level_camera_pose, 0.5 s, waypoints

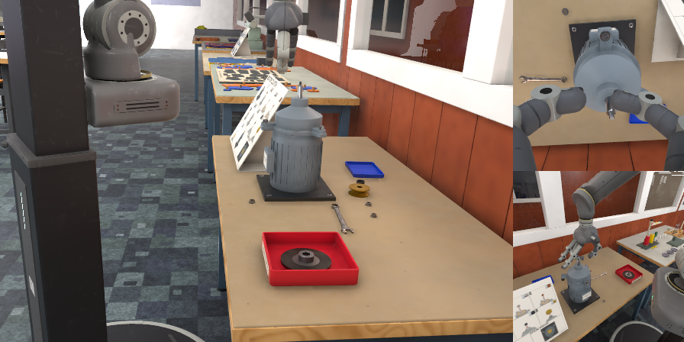R 72 147 1335, 0 100 1, 1 -1 100, 24, tips 0 -25 158, 30 123 159, 0 22 160, -30 123 158. Base. Camera 488, 1 31 95, 100 -4 0
R518537584500600501501499600024t500500500i500500500m500500500r500500500 B500500500

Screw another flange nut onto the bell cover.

R563553568500600500530500595024i500502498r500502499
